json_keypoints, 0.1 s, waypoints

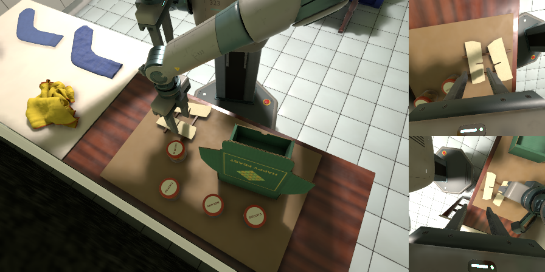R 341 -164 229, 0 0 -100, 100 -4 0, 58. L 486 -112 65, 0 1 -100, -96 28 0, 58. Camera 864 107 746, -44 -17 -88, -22 97 -7
{"right": {"points": [340.6, -164.6, 348.7, 302.2, -162.9, 228.5, 380.0, -165.7, 228.8]}, "left": {"points": [486.2, -112.9, 185.2, 448.9, -101.1, 65.3, 523.5, -123.2, 65.1]}}

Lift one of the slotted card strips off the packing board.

{"right": {"points": [341.5, -164.9, 348.4, 302.9, -163.3, 228.3, 380.6, -165.5, 228.4]}, "left": {"points": [485.7, -113.4, 163.0, 448.7, -101.0, 43.0, 523.1, -124.2, 43.0]}}
